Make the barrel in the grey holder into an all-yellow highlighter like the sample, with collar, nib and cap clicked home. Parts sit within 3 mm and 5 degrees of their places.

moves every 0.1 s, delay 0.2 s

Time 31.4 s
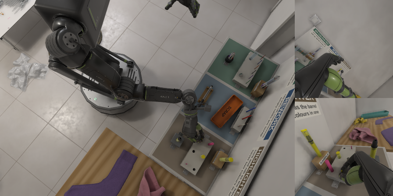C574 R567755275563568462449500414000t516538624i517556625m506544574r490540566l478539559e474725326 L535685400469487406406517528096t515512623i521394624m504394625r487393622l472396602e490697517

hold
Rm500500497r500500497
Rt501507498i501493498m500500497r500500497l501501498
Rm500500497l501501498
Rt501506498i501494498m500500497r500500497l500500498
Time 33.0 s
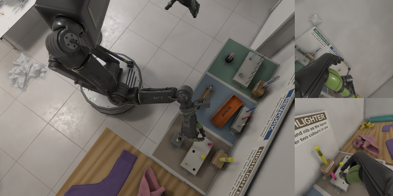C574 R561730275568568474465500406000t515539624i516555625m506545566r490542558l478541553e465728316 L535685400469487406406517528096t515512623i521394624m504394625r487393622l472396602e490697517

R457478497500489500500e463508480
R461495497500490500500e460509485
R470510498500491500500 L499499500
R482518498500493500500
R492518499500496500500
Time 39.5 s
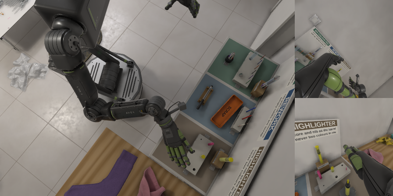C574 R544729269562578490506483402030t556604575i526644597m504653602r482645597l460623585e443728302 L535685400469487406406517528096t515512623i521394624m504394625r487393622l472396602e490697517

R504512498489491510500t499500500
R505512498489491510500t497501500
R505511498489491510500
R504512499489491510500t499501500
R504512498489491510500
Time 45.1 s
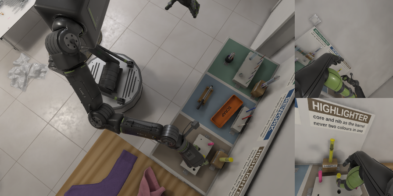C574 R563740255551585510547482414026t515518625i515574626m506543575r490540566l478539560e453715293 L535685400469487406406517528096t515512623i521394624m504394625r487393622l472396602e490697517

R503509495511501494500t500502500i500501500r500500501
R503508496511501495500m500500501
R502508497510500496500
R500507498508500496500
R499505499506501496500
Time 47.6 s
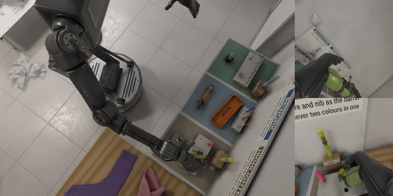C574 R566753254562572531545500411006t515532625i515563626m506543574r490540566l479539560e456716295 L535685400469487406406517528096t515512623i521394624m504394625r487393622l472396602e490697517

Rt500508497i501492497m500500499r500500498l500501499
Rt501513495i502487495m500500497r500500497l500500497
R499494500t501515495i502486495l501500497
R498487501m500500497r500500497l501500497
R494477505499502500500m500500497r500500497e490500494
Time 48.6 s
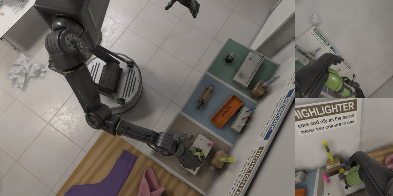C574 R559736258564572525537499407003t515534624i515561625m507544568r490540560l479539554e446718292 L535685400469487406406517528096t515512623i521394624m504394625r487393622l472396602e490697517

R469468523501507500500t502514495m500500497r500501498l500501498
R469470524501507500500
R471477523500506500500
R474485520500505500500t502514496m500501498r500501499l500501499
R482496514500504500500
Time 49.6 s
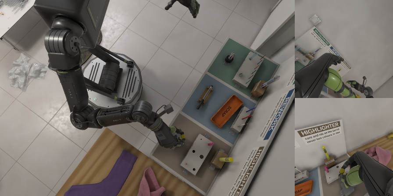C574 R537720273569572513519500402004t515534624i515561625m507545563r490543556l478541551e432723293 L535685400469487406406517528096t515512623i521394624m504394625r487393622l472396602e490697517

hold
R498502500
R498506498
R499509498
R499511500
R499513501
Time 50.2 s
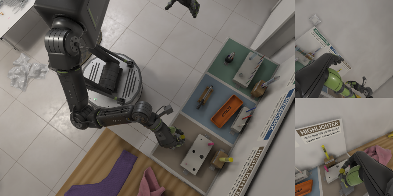C574 R537722273568572514520500402004t515534624i515561625m507545563r490543556l478541551e431724293 L535685400469487406406517528096t515512623i521394624m504394625r487393622l472396602e490697517

R499513501
R500511501
R499510500e497501500
R499506500
hold
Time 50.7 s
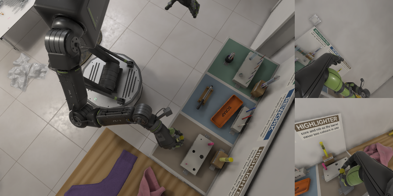C574 R537730273568572514520500402004t515534624i515561625m507545563r490543556l478541551e428726295 L535685400469487406406517528096t515512623i521394624m504394625r487393622l472396602e490697517

hold
hold
Rt501507498i501493498
Rt501500500i500499500
Rt500498500i500502500
Rt500496500i500504500
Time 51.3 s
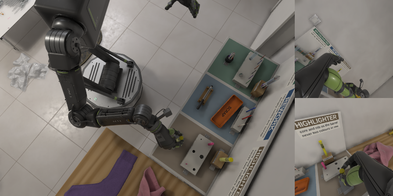C574 R537730273568572514520500402006t516532625i515562626m507545563r490543556l478541551e428726295 L535685400469487406406517528096t515512623i521394624m504394625r487393622l472396602e490697517

Rt500494500i500506500m500500502r500499502l500499501
Rm500497504r501497503l501497503
Rt500497500i500502500m500498508r500499505l501498505
Rm500499507r500499503
R499497501m499501506r500501505
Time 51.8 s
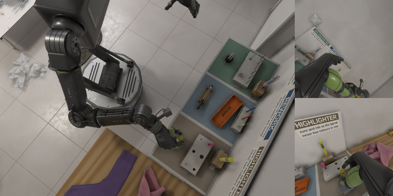C574 R537730273568572514520500402013t515527624i515568626m507542567r490541559l478539554e428726295 L535685400469487406406517528096t515512623i521394624m504394625r487393622l472396602e490697517

R499493501l500500502
R499488501
R499485503m500501502r500500502l500500502
R497487507
R495493514501500501500m500500501r500499501l501500502
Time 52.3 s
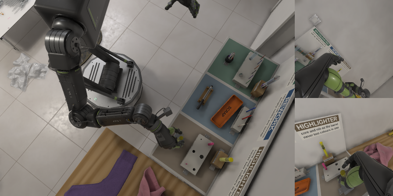C574 R537727273569572514520500402014t515526624i516567626m506543573r490542564l478539557e429725294 L535685400469487406406517528096t515512623i521394624m504394625r487393622l472396602e490697517

R495498515r500499501
R497503509
R499507502
R499511500
R499513500
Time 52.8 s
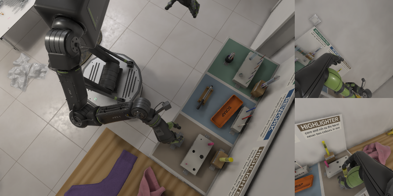C574 R536727278568572514520501402014t515526624i516567625m506543574r490540566l479539559e429726295 L535685400469487406406517528096t515512623i521394624m504394625r487393622l472396602e490697517

R499516501500500501500i499502500
R499517500i498504501
Ri497505501
Ri497506502
R500516500
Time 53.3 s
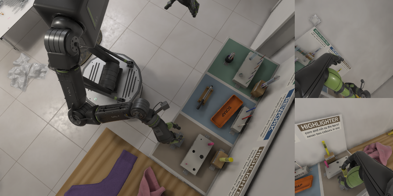C574 R535728278570570512520498402012t515526624i517563624m506543574r490540566l479539559e427727297 L535685401469487406406518528096t515512623i521394624m504394625r487393622l472396602e490697517

Ri496508502
R500511500t500488500i495522501
R500501500t500483500i494531499
R501494500i494530498e506494494
R501488499i495522497e506492493
R497479498i501500500
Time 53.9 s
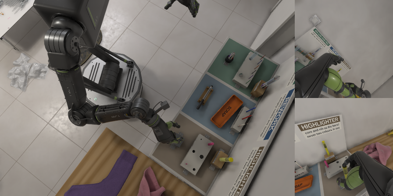C574 R535727278568572514520500402040t515512625i512591625m506543574r490540566l479539559e429726296 L535685400469487406406517528096t515512623i521394624m504394625r487393622l472396602e490697517

R492474499i503490502
R484469497i504488502
R475467492
R468469489i501497500
R465472487
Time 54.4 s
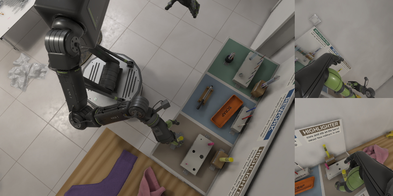C574 R531715276568572514519500402041t515509624i515586625m506543574r490540566l479539559e428721291 L535685400469487406406517528096t515512623i521394624m504394625r487393622l472396602e490697517

R469478489i500499500
R477485493e485494495
R486491496e490496497
hold
R499498500
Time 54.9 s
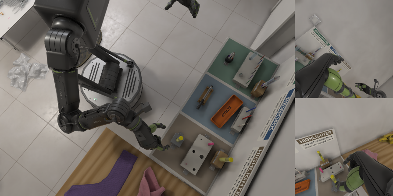C574 R516704270568572514519501402039t515509624i515584625m506543574r490540566l479539559e419717287 L535685400469487406406517528096t515512623i521394624m504394625r487393622l472396602e490697517

R500499501
hold
hold
hold
hold
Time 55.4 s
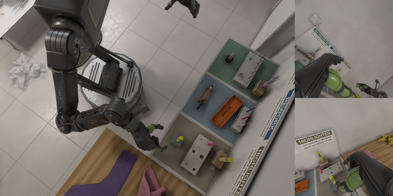C574 R516703270568572514519501402039t515509624i515584625m506543574r490540566l479539559e419717287 L535685400469487406406517528096t515512623i521394624m504394625r487393622l472396602e490697517

hold
hold
hold
hold
hold
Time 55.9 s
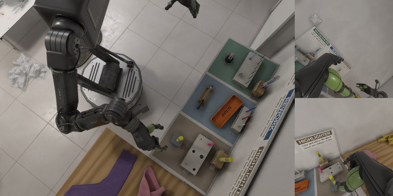C574 R516703270568572514519501402039t515509624i515584625m506543574r490540566l479539559e419717287 L535685400469487406406517528096t515512623i521394624m504394625r487393622l472396602e490697517

done
